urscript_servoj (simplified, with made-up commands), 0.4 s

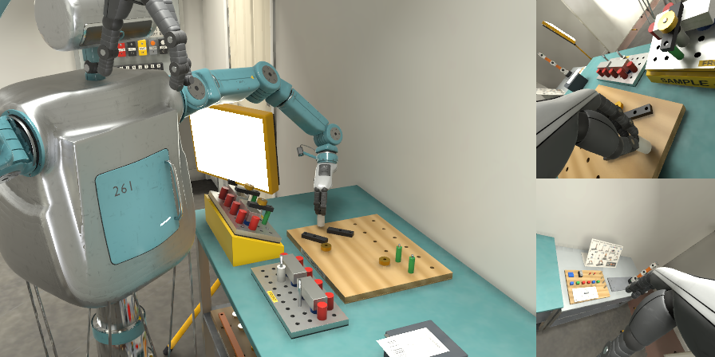R joints 126 40 -61 77 81 -115 34, 453 -279 661, 0 0 -100, 100 0 0, 96, tips 15 -12 123, 21 106 124, 4 106 125. L joints 30 90 -81 60 163 -65 -131, 217 610 83, -1 0 -100, -45 89 1, 3, tips 15 -38 124, 24 -53 125, 6 -59 126. Torso joints 441. Base. Camera 896 -704 767, -51 78 -37, 84 54 -2
right: servoj([2.1959, 0.6977, -1.0672, 1.3416, 1.4069, -2.0056, 0.5958])
right: rq_move(0)
right: set_thumb([0.015, -0.012, 0.123])
right: set_index([0.021, 0.106, 0.124])
right: set_middle([0.004, 0.106, 0.125])
left: servoj([0.5168, 1.5790, -1.4095, 1.0441, 2.8485, -1.1391, -2.2829])
left: rq_move(248)
left: set_thumb([0.015, -0.038, 0.124])
left: set_index([0.024, -0.053, 0.125])
left: set_middle([0.006, -0.059, 0.126])
set_torso([0.441])
set_base([0.000, 0.000, 0.0000])

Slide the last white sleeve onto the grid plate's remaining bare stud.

right: servoj([2.1964, 0.6971, -1.0665, 1.3414, 1.4066, -2.0066, 0.5962])
left: servoj([0.3975, 1.7531, -1.2239, 1.5123, 2.7971, -0.8589, -2.0605])
left: rq_move(255)
left: set_thumb([0.017, -0.051, 0.120])
left: set_index([0.023, -0.048, 0.123])
left: set_middle([0.006, -0.051, 0.122])
set_base([0.000, 0.000, 0.0002])
